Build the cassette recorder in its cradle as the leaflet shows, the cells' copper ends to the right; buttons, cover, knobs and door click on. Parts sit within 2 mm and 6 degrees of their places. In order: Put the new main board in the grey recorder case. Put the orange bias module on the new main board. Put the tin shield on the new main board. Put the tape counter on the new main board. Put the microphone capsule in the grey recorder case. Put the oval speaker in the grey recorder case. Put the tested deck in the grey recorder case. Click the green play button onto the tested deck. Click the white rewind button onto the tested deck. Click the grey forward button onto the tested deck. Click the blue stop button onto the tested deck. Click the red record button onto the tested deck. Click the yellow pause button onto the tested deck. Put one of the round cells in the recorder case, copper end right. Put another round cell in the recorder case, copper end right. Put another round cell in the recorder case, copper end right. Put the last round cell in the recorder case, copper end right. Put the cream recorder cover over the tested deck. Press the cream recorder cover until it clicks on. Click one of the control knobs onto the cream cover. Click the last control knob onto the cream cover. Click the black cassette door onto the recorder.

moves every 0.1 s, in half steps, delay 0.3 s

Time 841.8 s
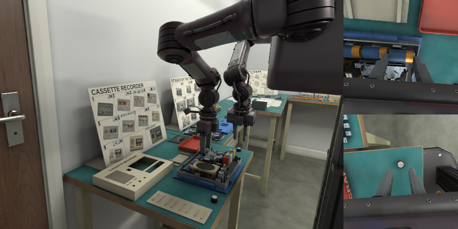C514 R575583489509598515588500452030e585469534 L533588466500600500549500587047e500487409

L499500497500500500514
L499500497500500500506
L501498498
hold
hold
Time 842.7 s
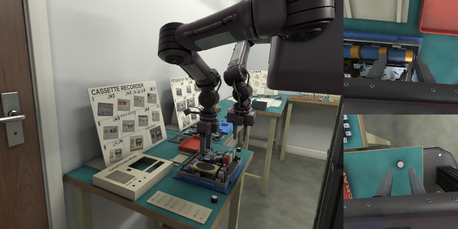C514 R575583489509598515588500452030e585469534 L534589466500600500549500587053e500487409

L440470478500464500500
L409480466500444500500
L392486459500434500500e462488432
L387490459500432500500
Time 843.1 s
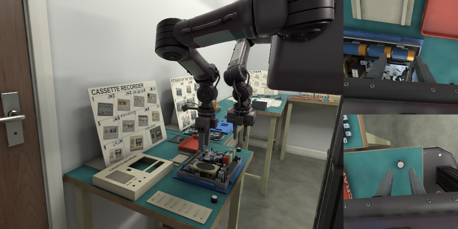C514 R575583489509598515588500452030e585469534 L527583464500600500537500593053e496485404

L386490460500432500500
L386490460500430500500
L386490460500430500500
L386490460500432500500
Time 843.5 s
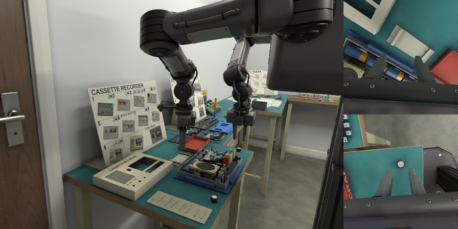C514 R575583489509598515588500452030e586469534 L503580455500600500487500599053e488483389

L387490459500432500500
L391490461502434501500
L398492464501438503500
L420496472499452502500
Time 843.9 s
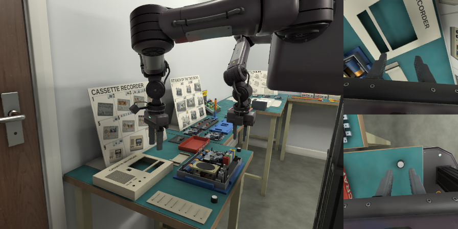C514 R575583489509598515588500452030e586469534 L477578447501600500438501579053e486483379

L450504480500470500500
L475506490500484500500
L491502496
hold
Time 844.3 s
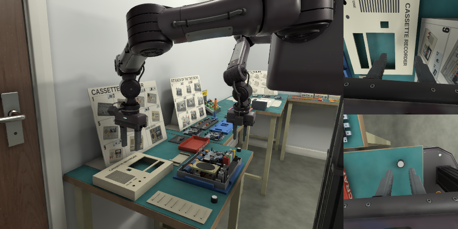C514 R575583489509598515588500452030e586469534 L460578441501600500414501551053e485484376

hold
hold
hold
hold
L503498499
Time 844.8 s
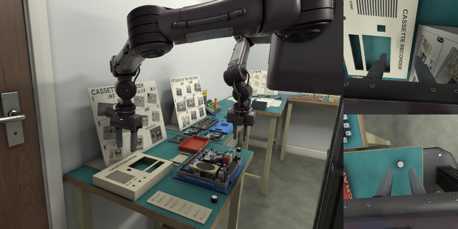C514 R575583489509598515588500452030e586469534 L458579440501600500413501549053e486484377

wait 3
L502512497500500500508
L502524497
L502534497
L502536497501498503500
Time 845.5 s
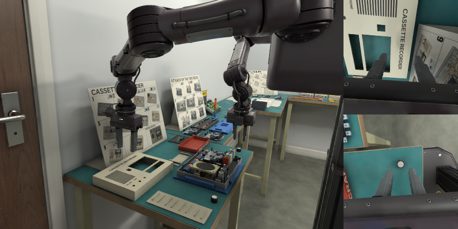C514 R575583489509598515588500452030e586469534 L458580441500600500413500549053e486484377

L502536497
L502534497500500500500
L501528498
L503522499
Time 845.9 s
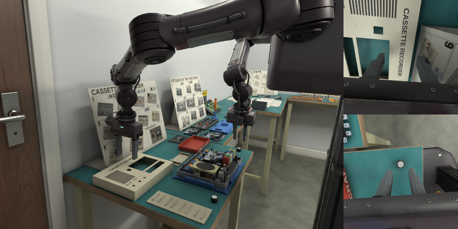C514 R575583489509598515588500452030e586469534 L459588440500600500412500548061e487488378

hold
L501500498
hold
hold
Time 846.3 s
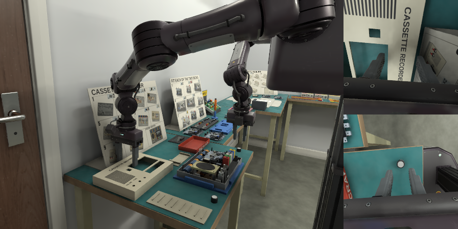C514 R575583489509598515588500452030e586469534 L458593440500600500413500549061e488491380

L501498498500500500460
L501498498500500500460
L504498498500500500460
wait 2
L501500498500500500460
